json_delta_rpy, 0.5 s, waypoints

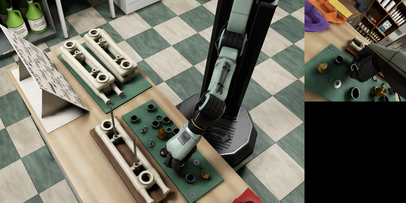R 678 -36 44, -2 -3 -100, 84 -54 0, 23, tips 20 35 149, 31 78 150, 8 77 150, -14 48 76. Base. Camera 1227 77 1126, -56 -23 -79, -38 93 0

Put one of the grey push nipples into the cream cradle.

{"arm": {"position": {"x": 60.6, "y": -43.2, "z": 62.2}, "rotation": {"roll": -0.7, "pitch": 0.2, "yaw": 0.0}, "grip": 0.07, "thumb": {"thumb_x": 0.0, "thumb_y": 14.0, "thumb_z": -4.0}, "index": {"index_x": -1.0, "index_y": -7.0, "index_z": -2.0}, "middle": {"middle_x": -1.0, "middle_y": -9.0, "middle_z": -4.0}, "ring": {"ring_x": 0.0, "ring_y": 1.0, "ring_z": -5.2}}, "base": {"forward": 0.3, "left": 0.0, "turn_left": 0.0}}
